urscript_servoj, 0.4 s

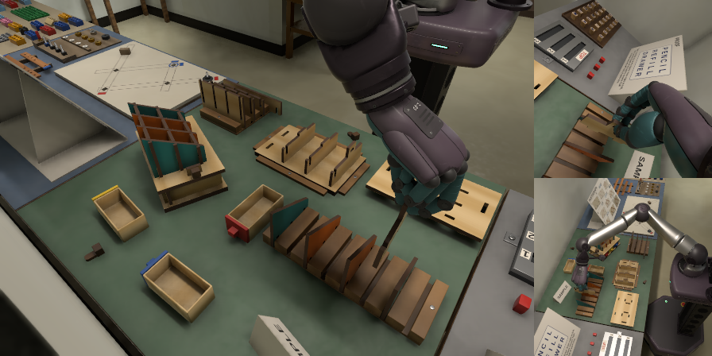R joints 25 72 74 72 -37 58 -58, 602 211 971, 0 0 -100, 0 100 0, 1, tips 14 39 124, 24 54 126, 6 55 125, -10 42 56, -22 42 51. Torso joints 712. Base. Camera 924 260 1277, -55 -47 -69, -64 77 -2
servoj([0.4341, 1.2646, 1.2991, 1.2602, -0.6464, 1.0127, -1.0186])
rq_move(254)
set_thumb([0.014, 0.039, 0.124])
set_index([0.024, 0.054, 0.126])
set_middle([0.006, 0.055, 0.125])
set_ring([-0.010, 0.042, 0.056])
set_little([-0.022, 0.042, 0.051])
set_torso([0.712])
set_base([0.000, 0.000, 0.0000])

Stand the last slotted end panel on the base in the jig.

servoj([0.4419, 1.2620, 1.3021, 1.2687, -0.6454, 1.0108, -1.0191])
rq_move(255)
set_thumb([0.017, 0.059, 0.116])
set_index([0.021, 0.042, 0.121])
set_middle([0.006, 0.046, 0.121])
set_ring([-0.010, 0.041, 0.057])
set_base([-0.011, -0.021, 0.0002])
